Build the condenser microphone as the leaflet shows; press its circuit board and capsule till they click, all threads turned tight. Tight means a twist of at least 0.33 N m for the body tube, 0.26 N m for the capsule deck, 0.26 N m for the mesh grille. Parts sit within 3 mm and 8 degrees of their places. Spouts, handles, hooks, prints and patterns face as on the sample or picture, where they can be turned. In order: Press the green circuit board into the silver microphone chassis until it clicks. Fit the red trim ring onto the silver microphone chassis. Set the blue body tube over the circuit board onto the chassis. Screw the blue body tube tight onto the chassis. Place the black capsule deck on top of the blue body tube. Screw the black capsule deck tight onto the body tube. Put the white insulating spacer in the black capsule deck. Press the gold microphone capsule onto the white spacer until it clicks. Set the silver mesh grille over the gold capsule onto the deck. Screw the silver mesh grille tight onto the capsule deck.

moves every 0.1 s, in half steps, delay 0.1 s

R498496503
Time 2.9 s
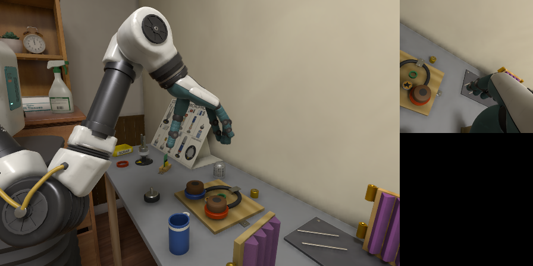C515 R499533363500600500591500541096t515488623i521606624m504606625r487607622l472604602e440550326

R496492502
R497480501e497482493
R497462501e495466497
R496448502e494452501
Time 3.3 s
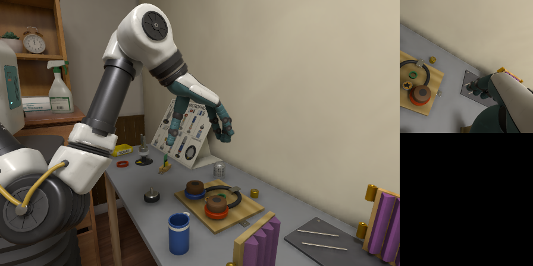C515 R499530363500600500591500541096t515488623i521606624m504606625r487607622l472604602e441549326

R496442502e497448505
R498442503e498448503
R499446502e496450502
R499450502e494452498
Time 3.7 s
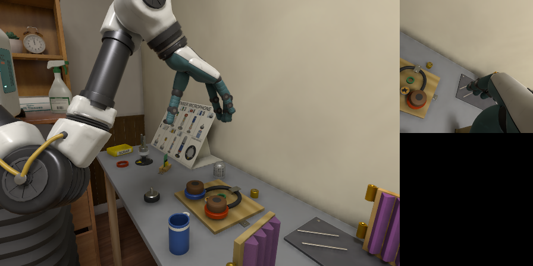C515 R498519363500600501591500541096t515488623i521606624m504606625r487607622l472604602e441538328

R498452503e494452498
R498452503e494454498
R498452503e495454497
R496454502e494454494
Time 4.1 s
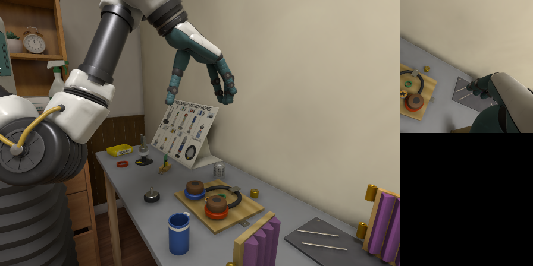C515 R499509363500600501591500541096t515488623i521606624m504606625r487607622l472604602e440528330

R496458502e493456493
R499466502e488462489
R499480502e491476489
hold
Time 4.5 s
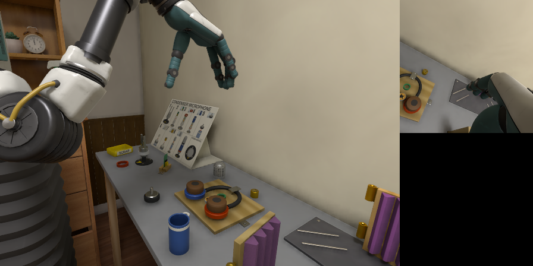C515 R499502363500600500591500541096t515488623i521606624m504606625r487607622l472604602e439520330

hold
hold
hold
hold
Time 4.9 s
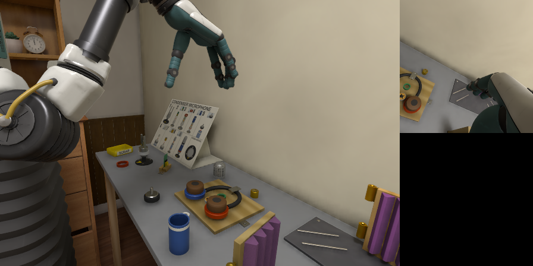C515 R499502363500600500591500541096t515488623i521606624m504606625r487607622l472604602e438519330

hold
Ri499500500m500491500r500498500
Ri497500500m500470494r500475500l501490505
Ri495500500m501447474r501445484l504460505
Ri495500500m502449453r502441459l507438483
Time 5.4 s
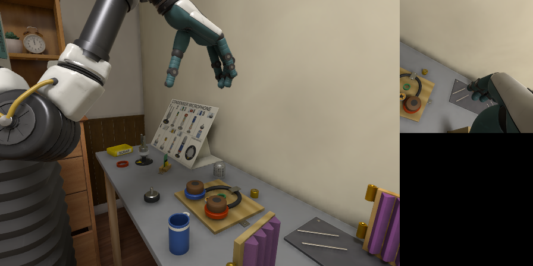C515 R499502363500600500591500541092t515488623i519606624m504585622r487591622l472598605e438519330

Rm502470457r502462446l506448457
Rr501487462l503476456
Rl500498475
Rr501500496l500501491
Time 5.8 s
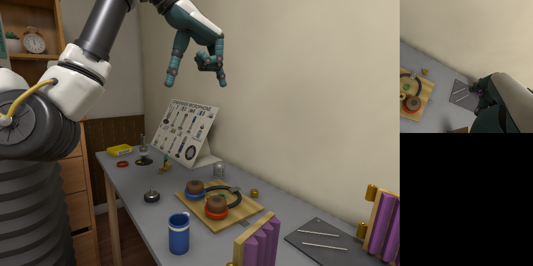C515 R499502363500600500591500541072t515488623i515605624m506544576r489540569l479538566e438519330

Rm500500499l501500496
Rl501500498 B500500501
Rl500500499 B499499506
Rl500500499 B497498513
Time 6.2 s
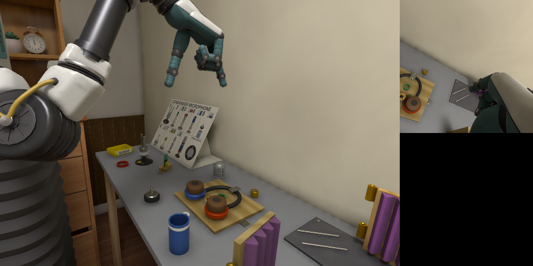C515 R499502363500600500591500541072t515488623i515605624m506544574r490540566l479539560e438519330

B495497521
B493496528
B492494535
B490493542
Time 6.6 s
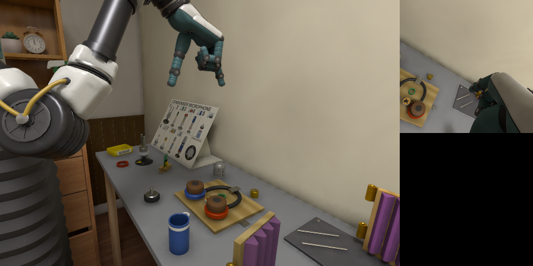C515 R499502371500600500588500547072t515488623i515605624m506544574r490540566l479539560e440519332

B489492548
B488491555
B487490560
B485489566
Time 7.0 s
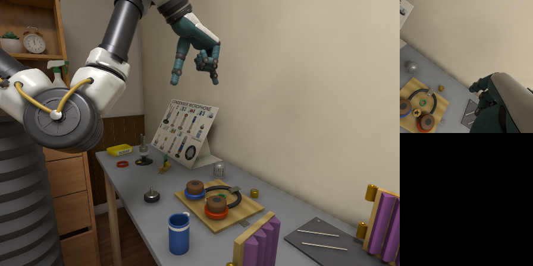C515 R497502386500600500580500560072t515488623i515605624m506544574r490540566l479539560e445519339

B484488571
B483487574
B482486578
R497496501 B482486581
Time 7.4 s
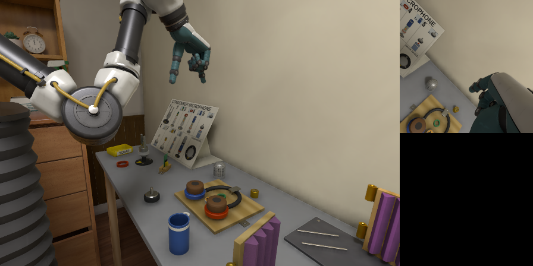C515 R492502405500600500568500573072t515488623i515605624m506544574r490540566l479539560e450519351

B482485585
B481485586
B481485586
B480485588
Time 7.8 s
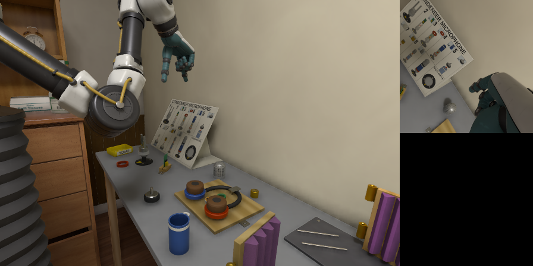C515 R480502428500600500549500587072t515488623i515605624m506544574r490540566l479539560e452519366

B481485586
B481485586
B481485586
B482486582
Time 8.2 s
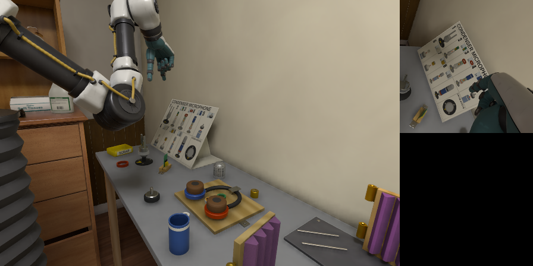C515 R459502451500600500522500598072t515488623i515605624m506544574r490540566l479539560e450519382

B482486581
B483487576
B484488573
B485488569
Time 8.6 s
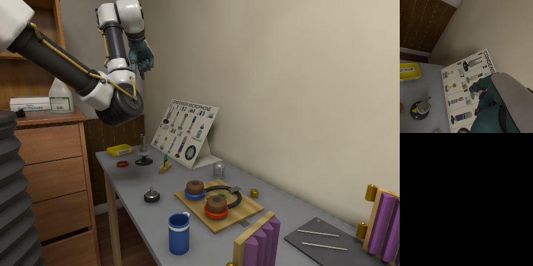C515 R438502465500600500499500600072t515488623i515605624m506544574r490540566l479539560e446519395

B486489563
B487490559
B488492552
B489493546
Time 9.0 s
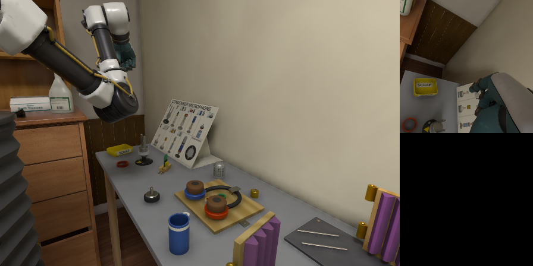C515 R420502472500600500481500598072t515488623i515605624m506544574r490540566l479539560e439519405

B491494540
B492494534
B494495526
B496497518
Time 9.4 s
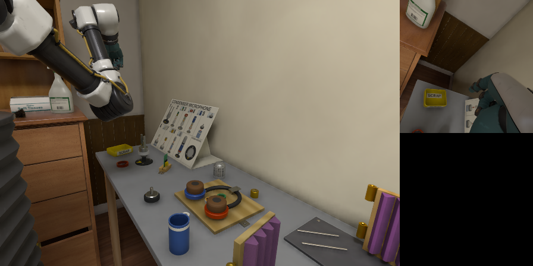C515 R409502474500600500471500596072t515488623i515605624m506544574r490540566l479539560e434519411

B498499511
hold
hold
hold
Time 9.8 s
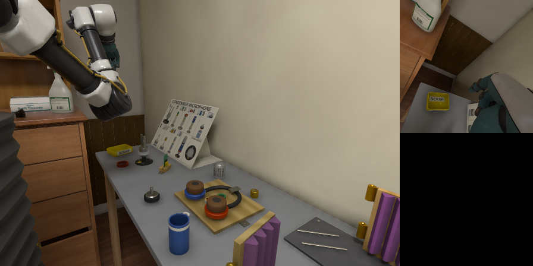C515 R405502475500600500467500594072t515488623i515605624m506544574r490540566l479539560e432519412

hold
hold
hold
R514508507500496500500t500502501i500496501
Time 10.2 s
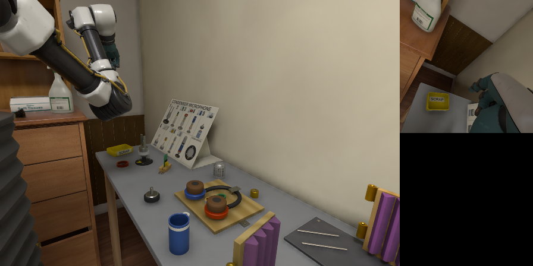C515 R405502475500600500467500594072t515488623i515605624m506544574r490540566l479539560e433519412

R534520518500492500500t500512502i500483502
R560538528500484500500t500512501i500483501
R576550534500476500500t500513500i500487500
R584560532500468500500t500508500i500496500
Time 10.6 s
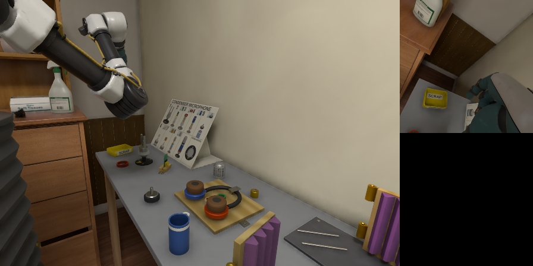C515 R414508480500600499460501592054t515497625i515589625m506544574r490540566l479539560e446516408

R586564526502464501500i500497500
R584566518502460501500t500503498
R583568512502458501500t500501500i500494500
R579568505502458501500t500518500i501480498m500500498r500500498l500501498
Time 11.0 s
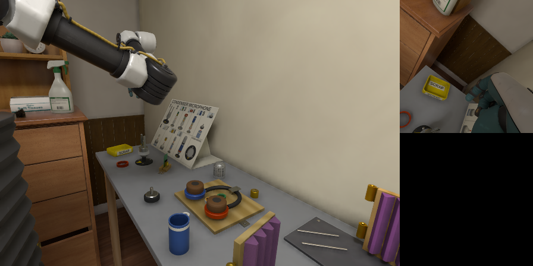C515 R432522485500600499437501578044t515505624i515585625m506544574r490540566l479539560e468503397

R574570497502460501500t500506500i500494500m500500499r500500499l500501500
R572574486502458501500t500501499i500506500m500500501l500500501
R570576477501458498500r500500501
R568580466501458498500t500496500m500500501
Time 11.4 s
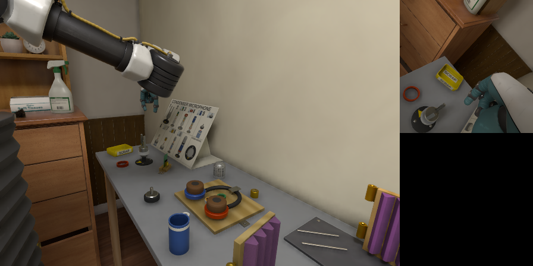C515 R445535484499600500420500560032t515513624i515577625m506544573r491540565l479540559e473498393

R563584456500460500500
R556582446500466500500
R545574443501472498500
R532560452501480498500
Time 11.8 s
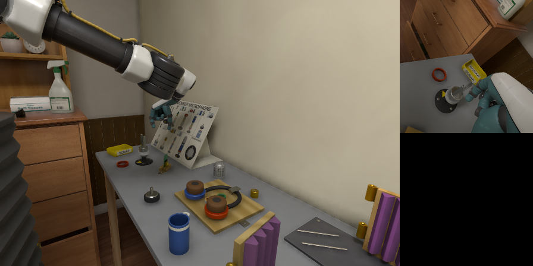C515 R459553477499600500407499536040t515509624i515584625m506544575r491540566l479539560e474499392

R517544463500488500500
R507524478
hold
hold
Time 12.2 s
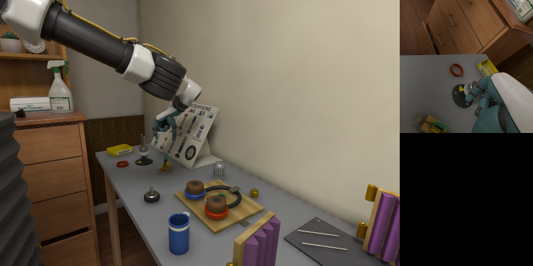C515 R464563469499600500404499527040t515509624i515584625m506544575r491540566l479539560e475500388

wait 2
R497496498
R495494497
R495492497
hold
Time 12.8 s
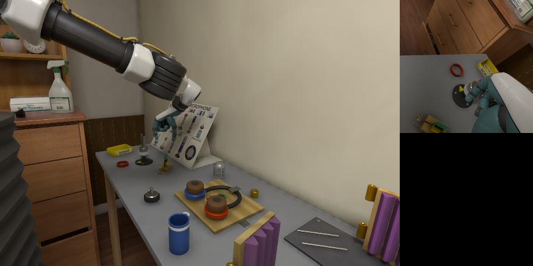C515 R464563469499600500404500527040t515509624i515584625m506544575r491540566l479539560e475500388

hold
hold
R498514499t500511500i500490500
R498532499t500513500i500488500
R497550501t500512500i500488500
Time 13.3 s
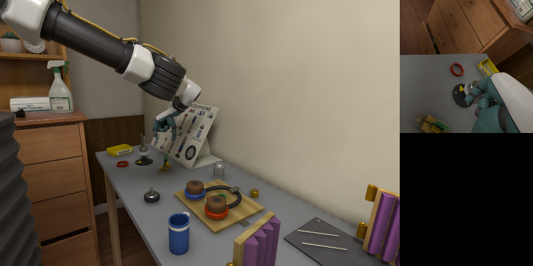C515 R464564469500600500404500527032t515514625i515579625m506544575r491540566l479539560e475500388

R499556502t500504499i500496499l500500499
R497550501t501517496i502482496m500500497r499500498l500500498
R498538499499500497500t500502500i500498500m500500499r499500500l501500500
R499520497t501509498i501491498r500500499l501500500
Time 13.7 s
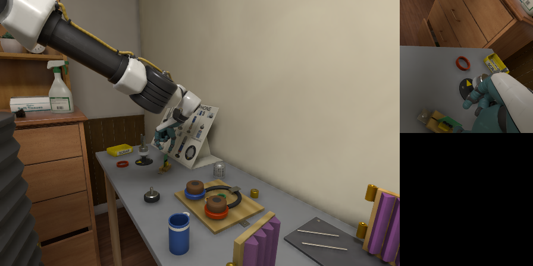C515 R464574469499600500404499527016t515525624i516568624m506544574r490540566l478539559e469508391

Rt502521493i503480493m500500498r500501498l500500498
Rt500496501i499504501m500500501r500500501l500500501
Rl500500501
hold
